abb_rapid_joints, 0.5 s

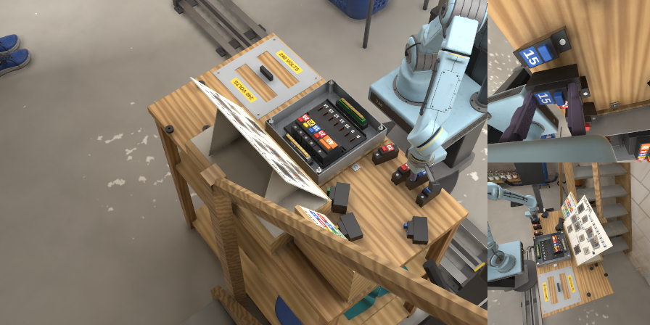R joints -58 23 -21 110 -3 56 114, 401 302 81, 0 1 -100, 99 -14 0, 43. Torso joints 452. Base. Camera 1255 812 1613, -27 -47 -84, -81 59 -6
MoveAbsJ [-57.7,23.4,-21.1,110.3,-3.3,55.7,113.9], vmax, fine, tool0;
g_MoveTo 43.1;
Set_torso [451.5];
Set_base [0.0,0.0,0.0];

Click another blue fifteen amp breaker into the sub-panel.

MoveAbsJ [-51.3,14.6,-24.2,107.2,-12.2,69.3,101.9], vmax, fine, tool0;
g_MoveTo 33.7;
Set_base [0.0,-0.2,0.0];
